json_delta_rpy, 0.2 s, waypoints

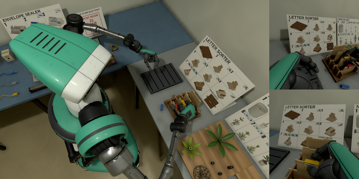R 531 -157 104, 25 62 -74, 97 -11 23, 5, tips 21 40 122, 24 61 126, 10 59 125, -10 43 56, -22 41 51. L 469 115 194, -11 -70 -70, -99 16 -1, 19, tips 15 -30 124, 24 -64 125, 6 -64 126, -10 -41 66, -21 -39 59. Base. Camera 86 -406 1058, 21 44 -87, 89 -46 -2

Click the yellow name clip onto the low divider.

{"right": {"position": {"x": -0.9, "y": 1.7, "z": -9.0}, "rotation": {"roll": -0.6, "pitch": 1.5, "yaw": -0.2}, "grip": 0.00, "thumb": {"thumb_x": -1.9, "thumb_y": 29.5, "thumb_z": -14.9}, "index": {"index_x": -3.4, "index_y": -20.9, "index_z": -8.4}, "middle": {"middle_x": -4.5, "middle_y": -17.8, "middle_z": -8.6}, "ring": {"ring_x": -0.1, "ring_y": 0.2, "ring_z": -0.2}, "little": {"little_x": 0.4, "little_y": 0.0, "little_z": -0.1}}, "left": {"position": {"x": 2.5, "y": 0.0, "z": -0.7}, "rotation": {"roll": 0.0, "pitch": 0.1, "yaw": 0.0}, "thumb": {"thumb_x": 0.1, "thumb_y": 0.0, "thumb_z": 0.0}, "index": {"index_x": 0.0, "index_y": 0.3, "index_z": 0.0}, "ring": {"ring_x": 0.0, "ring_y": 0.0, "ring_z": 0.1}, "little": {"little_x": 0.3, "little_y": 0.0, "little_z": -0.1}}, "base": {"forward": 0.0, "left": 0.1, "turn_left": 0.0}}
